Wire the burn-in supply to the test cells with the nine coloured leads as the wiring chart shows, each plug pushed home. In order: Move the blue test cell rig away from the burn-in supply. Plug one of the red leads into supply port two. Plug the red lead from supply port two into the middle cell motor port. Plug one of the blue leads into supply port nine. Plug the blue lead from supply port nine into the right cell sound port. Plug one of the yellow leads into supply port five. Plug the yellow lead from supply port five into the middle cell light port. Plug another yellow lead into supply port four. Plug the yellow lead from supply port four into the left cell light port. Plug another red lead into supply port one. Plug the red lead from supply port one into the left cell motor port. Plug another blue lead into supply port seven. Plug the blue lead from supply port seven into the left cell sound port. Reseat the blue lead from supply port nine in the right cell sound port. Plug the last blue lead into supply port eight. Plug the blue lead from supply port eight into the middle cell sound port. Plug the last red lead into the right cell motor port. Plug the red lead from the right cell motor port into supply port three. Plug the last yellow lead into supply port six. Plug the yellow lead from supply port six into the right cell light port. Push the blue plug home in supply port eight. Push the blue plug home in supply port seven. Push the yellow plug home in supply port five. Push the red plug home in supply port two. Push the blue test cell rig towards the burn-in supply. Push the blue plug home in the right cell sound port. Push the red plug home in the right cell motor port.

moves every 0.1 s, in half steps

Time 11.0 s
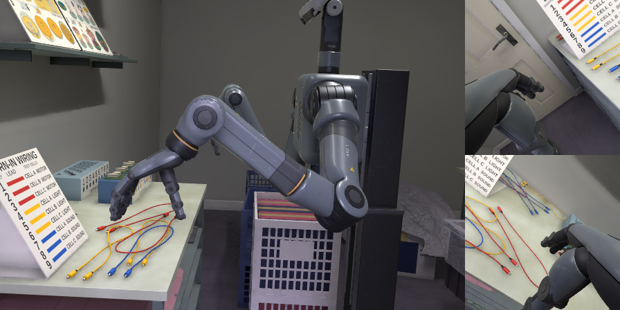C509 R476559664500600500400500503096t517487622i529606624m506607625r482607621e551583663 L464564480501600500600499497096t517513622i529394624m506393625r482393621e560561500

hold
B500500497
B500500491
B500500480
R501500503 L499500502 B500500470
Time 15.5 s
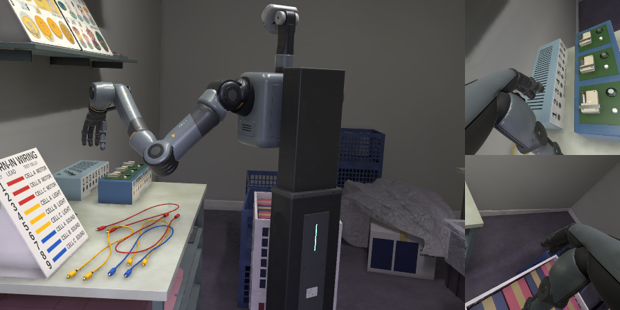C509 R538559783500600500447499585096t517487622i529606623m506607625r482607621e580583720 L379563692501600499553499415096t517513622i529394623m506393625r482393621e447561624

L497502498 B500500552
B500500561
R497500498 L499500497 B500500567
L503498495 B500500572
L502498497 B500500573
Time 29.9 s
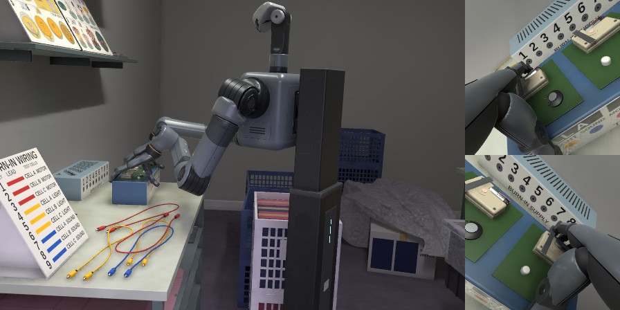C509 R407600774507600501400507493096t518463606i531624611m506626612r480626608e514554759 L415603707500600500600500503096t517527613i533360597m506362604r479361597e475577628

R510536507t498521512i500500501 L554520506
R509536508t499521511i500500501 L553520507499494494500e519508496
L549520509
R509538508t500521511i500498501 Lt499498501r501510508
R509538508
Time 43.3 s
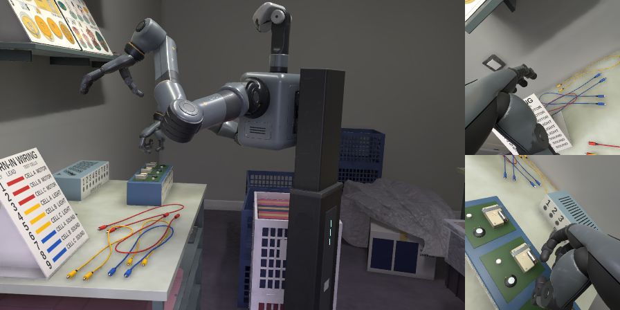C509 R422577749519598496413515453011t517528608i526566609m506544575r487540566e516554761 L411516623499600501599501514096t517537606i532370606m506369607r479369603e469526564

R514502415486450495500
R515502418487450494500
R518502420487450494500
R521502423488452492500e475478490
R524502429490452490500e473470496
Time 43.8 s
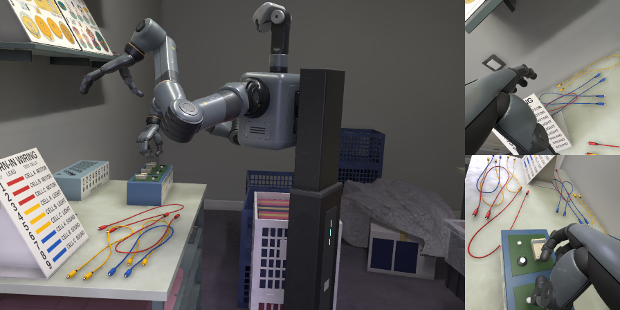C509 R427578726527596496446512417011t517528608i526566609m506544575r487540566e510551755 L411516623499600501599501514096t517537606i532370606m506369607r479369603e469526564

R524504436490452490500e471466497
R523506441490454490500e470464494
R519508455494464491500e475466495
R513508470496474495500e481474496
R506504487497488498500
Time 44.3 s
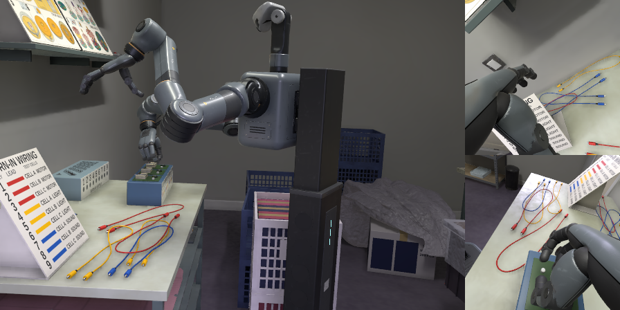C509 R433580712535594501482508402011t517528608i526566609m506544575r487540566e503543754 L411516623499600501599501514096t517537606i532370606m506369607r479369603e469526564

R501500498498498499500
hold
R502500501
hold
hold
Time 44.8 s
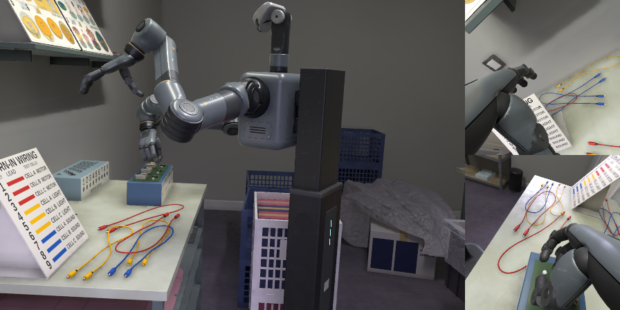C509 R433580712536593501483508402011t517528608i526566609m506544575r487540566e502542754 L411516623499600501599501514096t517537606i532370606m506369607r479369603e469526564

hold
R501500503 B500500501
L501500498 B500500502
R501500503 L501500496 B500500504
R502500504 L502500494500498500500 B500500505
R502500504 L503500492 B500500507
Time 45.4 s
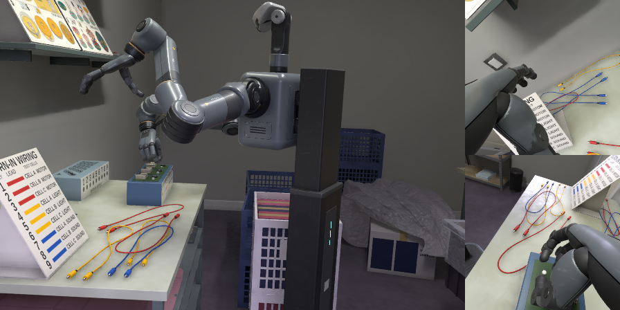C509 R433580712536593501484508402011t517528608i526566609m506544575r487540566e502543754 L411516621499600501599501516096t517537606i532370606m506369607r479369603e470526564

R503500507500502500500 B500500508
R504498508 L503500495 B500500509
R507498512500504500500 L502500494500498500500 B500500509
R507500515500504500500 L501498496 B500500511
R505500518500504500500 L502498497 B500500512
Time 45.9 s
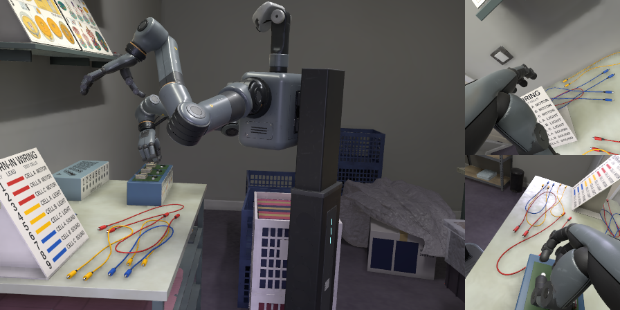C509 R433580711536593502484508402011t517528608i526566609m506544575r487540566e501544755 L413516615499600501598501520096t517537606i532370606m506369607r479369603e474527561

R506500516500504500500 L503500495 B500500513
R508500520500504500500 L502500494 B500500514
R509500523500506500500 L501498496500498500500 B500500515
R509500523500506500500 L502500497 B500500516
R510500524500506500500 L502500497 B500500517
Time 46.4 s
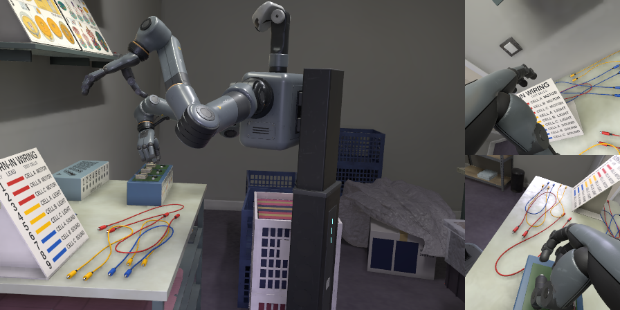C509 R432580710536593502485508401011t517528608i526566609m506544575r487540566e499545756 L417516606499600501596501526096t517537606i532370606m506369607r479369603e481528557

R512498525500506500500 L502500497 B500500518
R512500528498506499500 L502500497e504494498 B500500518
R511500530498506499500 L502500497e509492494 B500500519
R512500532500508500500 L502498497500498500500e504496498 B500500520
R512500532500508500500 L503498495e503500499 B500500521
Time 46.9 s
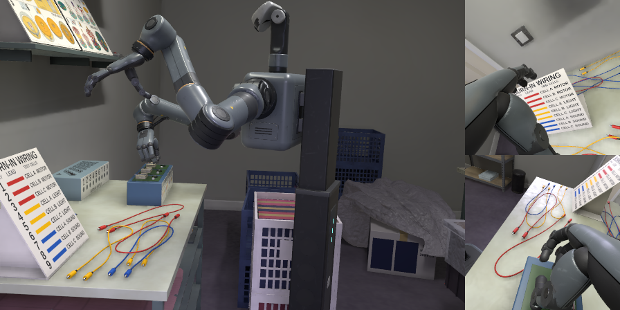C509 R432580709536593502486507401011t517528608i526566609m506544575r487540566e498548758 L422515596499600501594501534096t517537606i532370606m506369607r479369603e490527552

R512500532500508500500 B500500522
R513500533501508498500 L502500497 B500500523
R514500536501508498500 L502500497 B500500523
R516500537500508500500 B500500523
R516500537500510500500 B500500523
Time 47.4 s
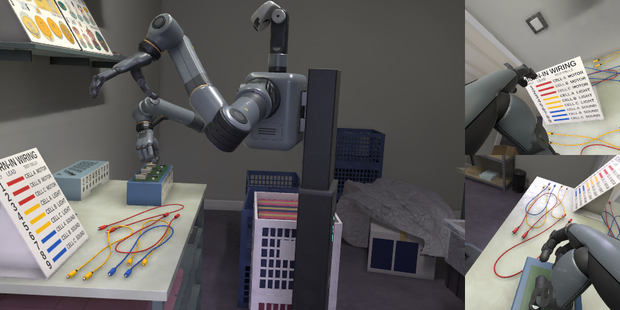C509 R432580708536593503487508401011t517528608i526566609m506544575r487540566e496549760 L429516584499600501591500542096t517537606i532370606m506369607r479369603e500528547

R516500540500510500500 B500500524
R515500539498508499500 L501500498500498500500 B500500524
R515500539498508499500 B500500524
R515500542500510500500 L501500498 B500500525
R516500540501510498500 B500500525
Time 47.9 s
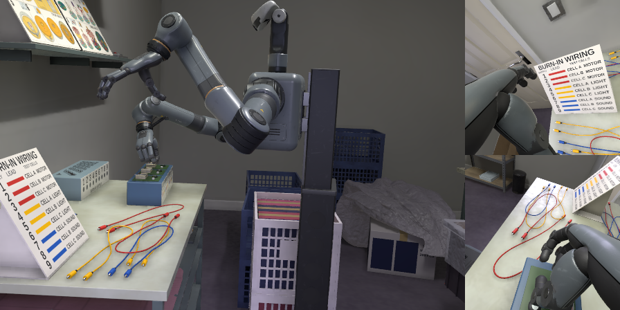C509 R432580708535593502487507401011t517528608i526566609m506544575r487540566e495551763 L437516573499600501586500551096t517537606i532370606m506369607r479369603e512528543

R516500540501510498500 L503500499 B500500525
R515500542500510500500 B500500524
R517500543500510500500 L500500500 B500500525
R517500543500510500500 B500500525
R515500542500510500500 B500500524
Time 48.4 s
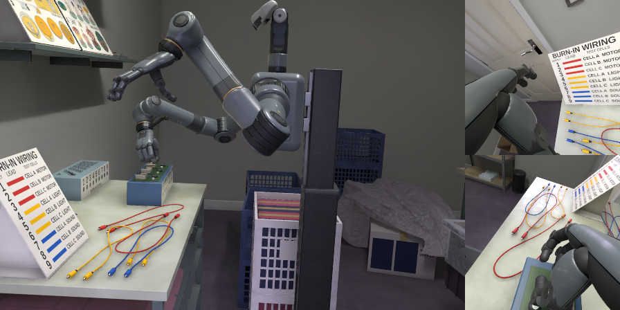C509 R432580708536593503487508401011t517528608i526566609m506544575r487540566e494552765 L446516563499600501581500559096t517537606i532370606m506369607r479369603e523528540

R515500542500510500500 B500500524
R516500540500510500500 L499500502 B500500523
R516500540500510500500 B500500523
R516500540499508497500 B500500523
R515500539499508497500 L499498502 B500500523
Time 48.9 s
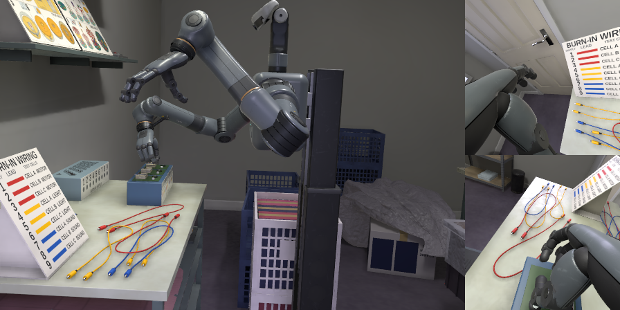C509 R432580708536593502486508401011t517528608i526566609m506544575r487540566e493552767 L455516554499600500575500566096t517537606i532370606m506369607r479369603e535528538

R515500539500510500500 B500500522
R516500537500510500500 L499500502 B500500520
R516500537500508500500 L498500503498502499500 B500500520
R514500536500508500500 B500500520
R512500532500508500500 L499500502 B500500519
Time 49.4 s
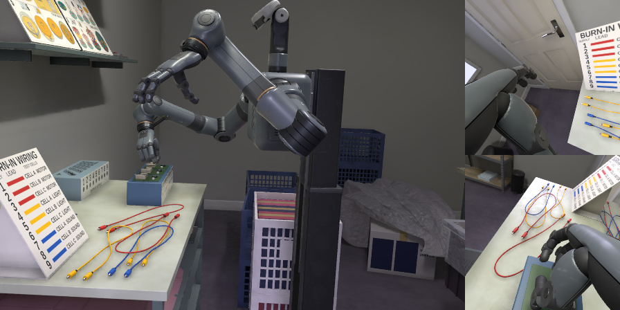C509 R432580709536593502486507401011t517528608i526566609m506544575r487540566e494552769 L464515547500600500570501571096t517537606i532370606m506369607r479369603e544527537

R512500532500508500500 L496500502 B500500518
R512500532501508498500 L496500502 B500500517
R513500531501508498500 L496500502 B500500516
R511500530500506500500e524490521 L498500503 B500500515
R510500528500506500500 L498500503500502500500 B500500514
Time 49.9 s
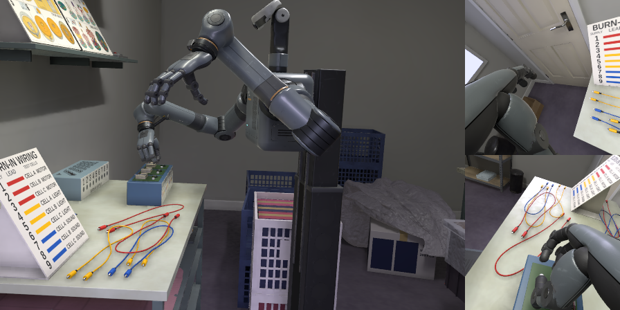C509 R432580710536593502485508401011t517528608i526566609m506544575r487540566e494550771 L471516542500600500566500575096t517537606i532370606m506369607r479369603e552527536

R509500526500506500500 L496500502e493506500 B500500513
R510500524500506500500 L495500504 B500500512
R510500521500506500500 L495500504 B500500510
R508500520 L496500502500502500500 B500500509
R508500520500504500500 L496498502 B500500508
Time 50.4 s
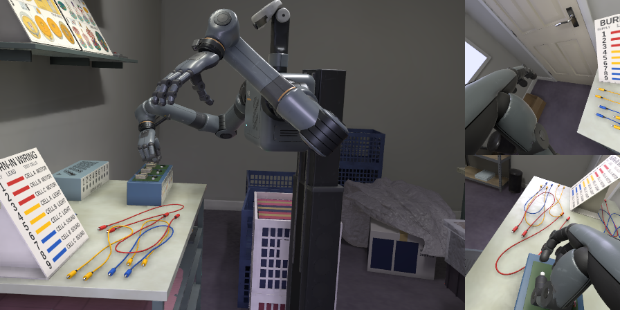C509 R433580711536593502484508402011t517528608i526566609m506544575r487540566e495549772 L475516540500600500564500577096t517537606i532370606m506369607r479369603e556527536

R506500516500504500500 L496498502 B500500508
R505502513 L496500502 B500500506
R504500512501502498500 L495500504 B500500505
R505500511501504498500 L495500504500502500500 B500500503
R503500509 L495500504
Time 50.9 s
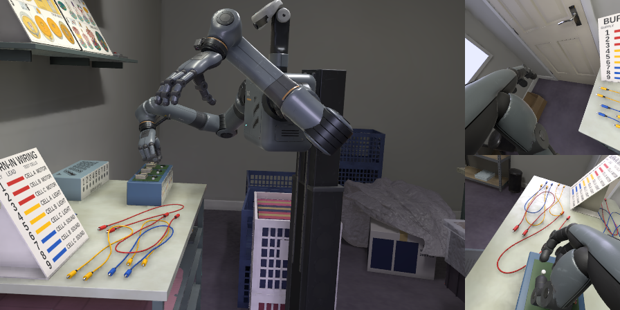C509 R433580712536593502483508402011t517528608i526566609m506544575r487540566e496548773 L476516539500600500563500578096t517537606i532370606m506369607r479369603e558526536

R503500507 L495500504 B500500501
R502500504 L496500502
R502500504500502500500 L496500502500502500500
hold
hold
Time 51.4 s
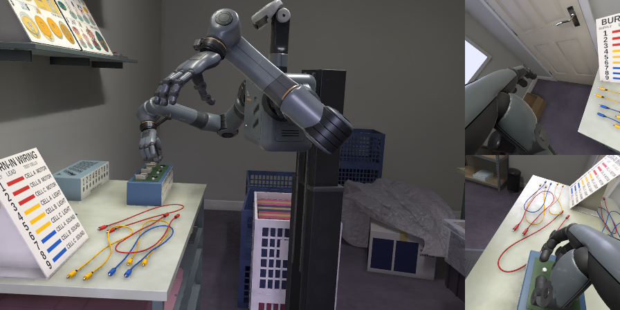C509 R434580713536593501482508402011t517528608i526566609m506544575r487540566e497548773 L475516539500600500563500577096t517537606i532370606m506369607r479369603e558525536

L499500502
hold
R500500500
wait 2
R500500500
R492500497503502502500
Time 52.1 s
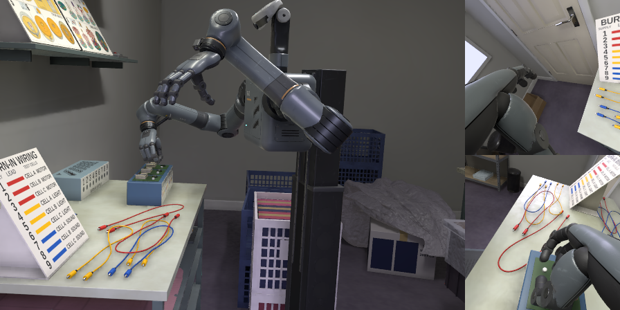C509 R434580713536593501482508402011t517528608i526566609m506544575r487540566e497548773 L475516540500600500563500577096t517537606i532370606m506369607r479369603e558525536

R480502494507506507500e492488504
R468504490513512513500e487478508
R454504486517516521500e483470510
R441500484519520530500e479464510
R429496483518520537500e477452513
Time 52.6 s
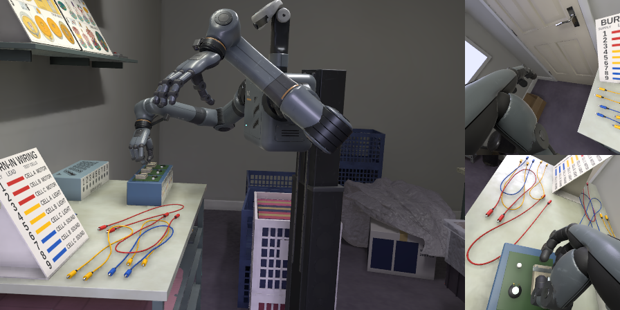C509 R421581710519598511466517407011t517528608i526566609m506544575r487540566e492542775 L475516540500600500563500577096t517537606i532370606m506369607r479369603e558525536

R423488481516520545500e478444514
R421476477513516552500e480436515
R423464474508510556500e483428515
R434454469501504559500e490422515
R451446462497494558500e497418515
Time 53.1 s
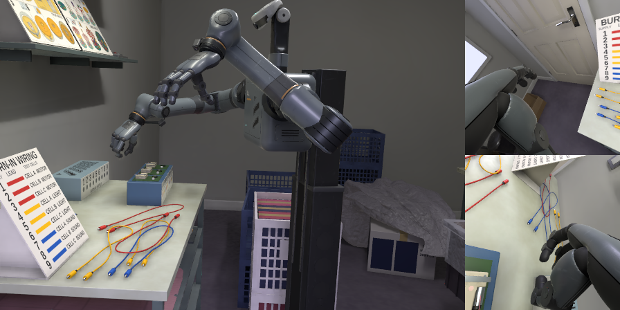C509 R400573703473595518452502413011t517528608i526566609m506544575r487540566e486524778 L475516540500600500563500577096t517537606i532370606m506369607r479369603e558525536

R474444456493482553500e502418511
R499448456488474545500e514420512
R525456456485466536500e520424506
R550468459486462524500e525430505
R567478466488460514500e532434507
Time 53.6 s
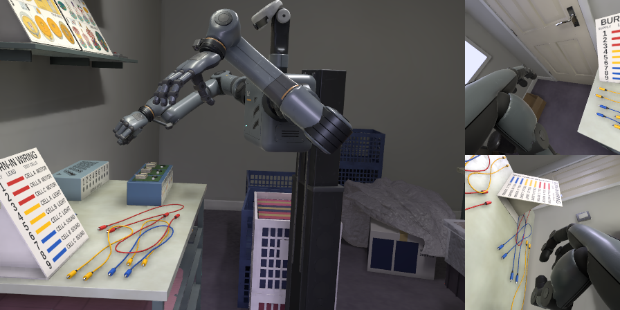C509 R404560690441581495480479404011t517528608i526566609m506544575r487540566e490503780 L475516540500600500563500577096t517537606i532370606m506369607r479369603e558525536

R580488475491460503500e534440504
R588498485493462495500e535446502
R589504493496466492500
R584508502496470488500
R573510506497476486500
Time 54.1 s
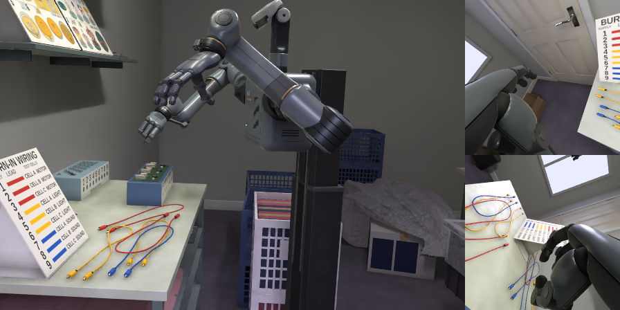C509 R426560687450583473508474404011t517528608i526566609m506544575r487540566e499489781 L475516540500600500563500577096t517537606i532370606m506369607r479369603e558525536

R556508507500484490500
R538506504500490493500
R521502502499494494500
hold
hold
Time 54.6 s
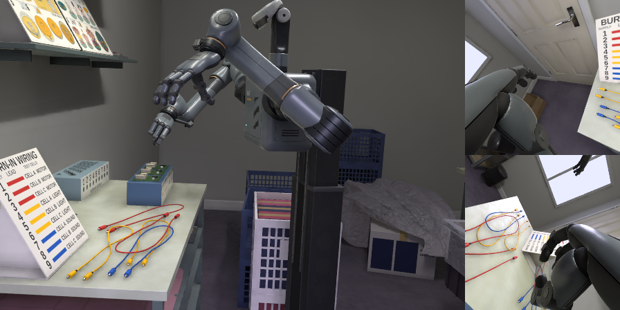C509 R433561688456585470513473405011t517528608i526566609m506544575r487540566e503486781 L475516540500600500563500577096t517537606i532370606m506369607r479369603e558525536

hold
R499500497500498500500
R501500488497492501500
R503498478494486498500
R505498467491478499500
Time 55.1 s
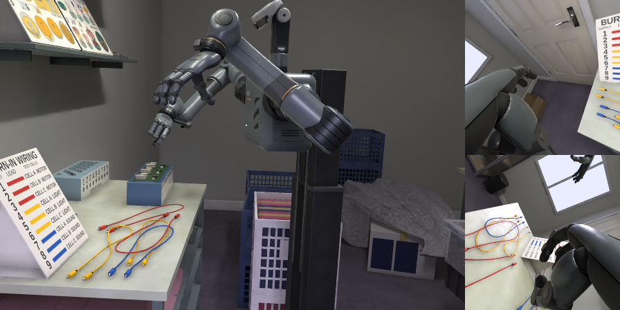C509 R434560684459584464521470407011t517528608i526566609m506544575r487540566e500488781 L475516540500600500563500577096t517537606i532370606m506369607r479369603e558525536

R510500456491470499500e456536497
R516502448492462497500e442538489
R523506441493454495500e431540484
R532518442497448493500e422542473
R539526447506442492500e413538460
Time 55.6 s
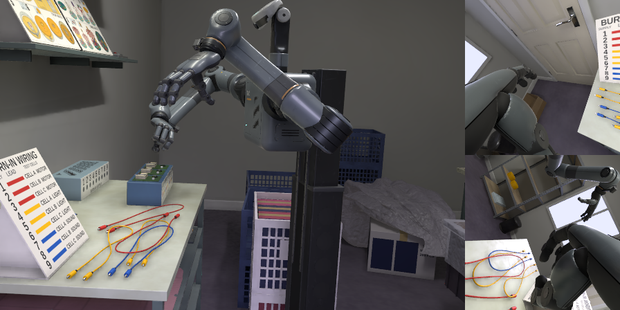C509 R441563669481582447555464425011t517528608i526566609m506544575r487540566e484499777 L475516540500600500563500577096t517537606i532370606m506369607r479369603e558525536

R542534456515438493500e411534449
R541540468525436495500e408524432
R537546482534436497500e410510422
R527548496543438498500
R513544509551442503500
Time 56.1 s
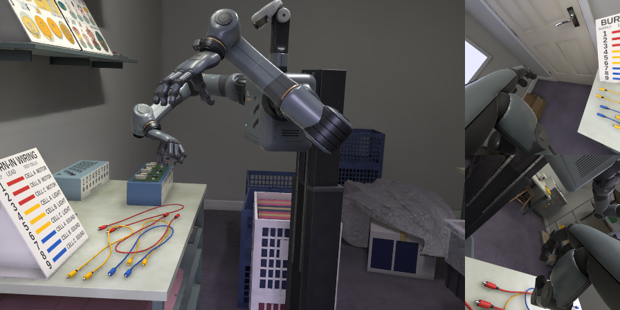C509 R451575665511595471589478461011t517528608i526566609m506544575r487540566e460504759 L475516540500600500563500577096t517537606i532370606m506369607r479369603e558525536

R496534519555446508500
R483524525555454511500
R473512525556462514500
R467502523552470516500
R466494521542476517500
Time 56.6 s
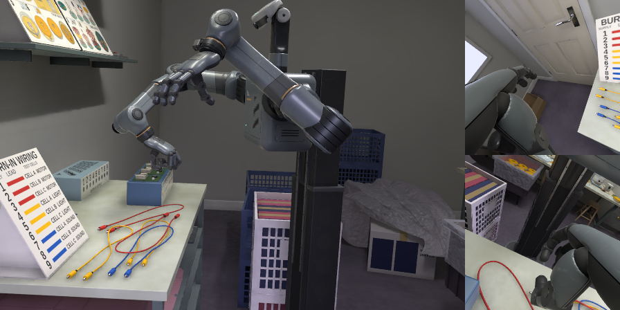C509 R445580673501597523600501492011t517528608i526566609m506544575r487540566e447499734 L475516539500600500563500577096t517537606i532370606m506369607r479369603e558525536

R473490515533482515500
R480490511524490511500
R489494505513494506500
hold
R500500500
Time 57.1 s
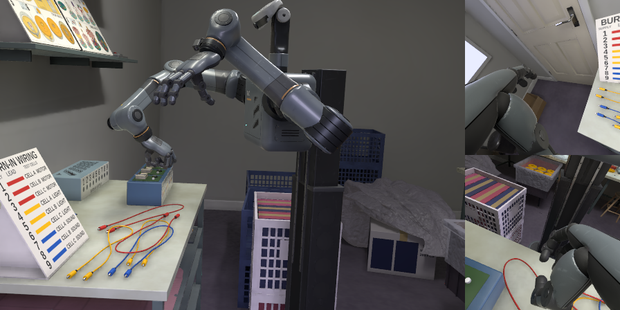C509 R441579676492593537600509501011t517528608i526566609m506544575r487540566e446496726 L475516540500600500563500577096t517537606i532370606m506369607r479369603e558525536

hold
hold
R505516472498512499500
R509536441497526498500
R510558417496534499500
R510574407493540500500
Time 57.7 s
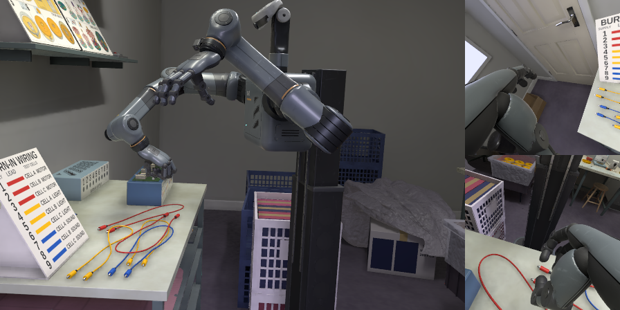C509 R443588662500593536598507481011t517528608i526566609m506544575r487540566e444503719 L475516540500600500563500577096t517537606i532370606m506369607r479369603e558525536

R512588416493540500500
R511594435494534501500
R509584465494522501500
R507566490496512502500
R504538501
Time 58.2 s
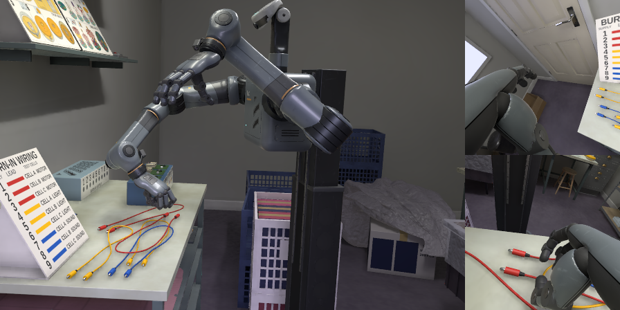C509 R445609650508594532591507459011t517528608i526566609m506544575r487540566e445520710 L475516540500600500563500577096t517537606i532370606m506369607r479369603e558525536

hold
hold
hold
R504512519500502500500
R508526537
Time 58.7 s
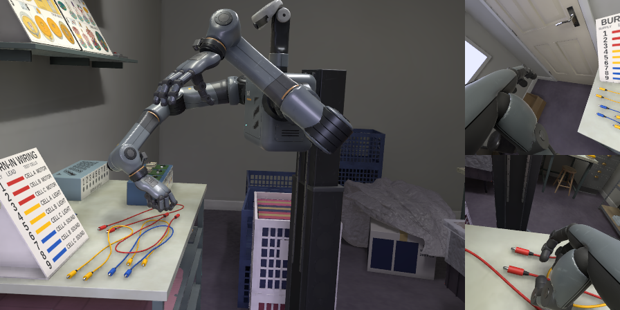C509 R446611653508594532591507458011t517528608i526566609m506544575r487540566e445521712 L475516539500600500563500577096t517537606i532370606m506369607r479369603e558525536

R511534544498502499500
R510534538
R506530523
R502524508
R500514500
